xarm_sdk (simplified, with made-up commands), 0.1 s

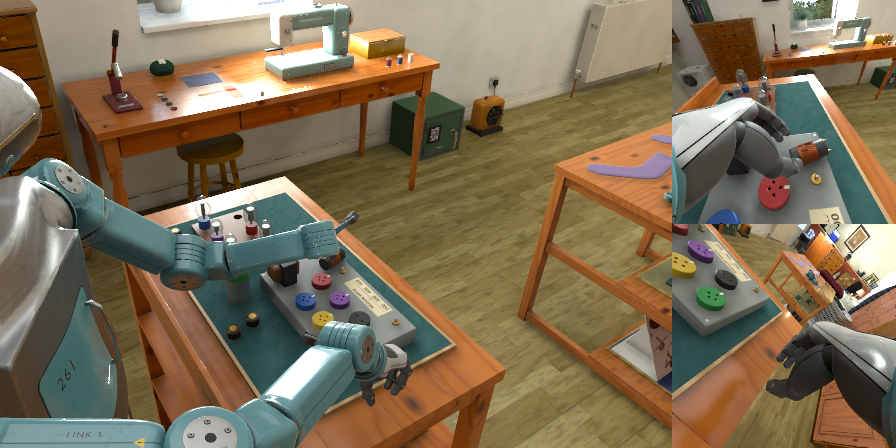R 581 60 104, 0 0 -100, 81 58 0, 32, tips 15 23 125, 21 70 126, 4 70 126. L 505 472 108, 42 40 -82, 69 -72 0, 41, tips 15 -19 124, 21 -75 126, 4 -75 126. Base. Camera 419 -603 915, 9 82 -56, 100 -9 3
right.set_servo_cartesian([580.9, 59.8, 103.8, -179.9, -0.1, 125.6])
right.set_gripper_position(282)
right.move_thumb(15.2, 23.2, 124.5)
right.move_index(21.0, 70.1, 125.5)
right.move_middle(4.2, 70.1, 125.6)
left.set_servo_cartesian([504.7, 471.7, 107.8, -179.8, -35.1, 43.5])
left.set_gripper_position(359)
left.move_thumb(15.1, -19.3, 124.3)
left.move_index(20.9, -74.8, 125.5)
left.move_middle(3.8, -75.0, 125.8)
base.move(0.0, 0.0, 0.0)

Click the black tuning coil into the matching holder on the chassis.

right.set_servo_cartesian([580.8, 59.6, 103.9, -179.9, -0.1, 125.6])
right.set_gripper_position(288)
right.move_thumb(15.4, 23.2, 124.6)
right.move_index(21.0, 70.7, 125.2)
right.move_middle(4.2, 69.6, 125.2)
left.set_servo_cartesian([509.4, 475.6, 94.8, -180.4, -35.2, 44.4])
left.set_gripper_position(360)
left.move_thumb(15.2, -19.2, 124.3)
